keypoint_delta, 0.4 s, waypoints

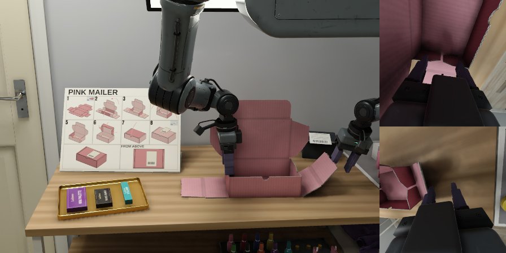R 477 578 1325, -25 94 22, 97 26 2, 42. L 121 577 1324, 7 100 0, 2 0 -100, 72. Base. Camera 655, 0 32 95, 100 0 0

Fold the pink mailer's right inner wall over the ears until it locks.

R439456498490502502535505502 L501507496500499499500499499 B500500500
